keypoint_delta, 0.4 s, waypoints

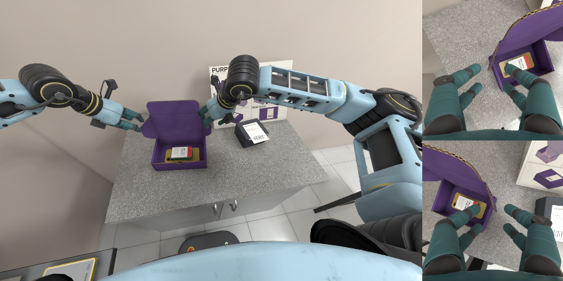R 5 351 366, -28 89 37, 90 11 43, 36, tips 18 -26 131, 19 26 131, -19 26 131, -19 -26 131. L -272 352 347, 22 89 40, 95 -10 -30, 35, tips 19 26 131, 19 -26 131, -19 -26 131, -19 26 131. Base. Camera 570, 0 79 61, 100 0 0

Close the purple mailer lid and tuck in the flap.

R553507552455478464458522389t500499500i500501500m500500500r500500500 L441507544550478470557521397t500500500i500499500m500500500r500500500 B500500500
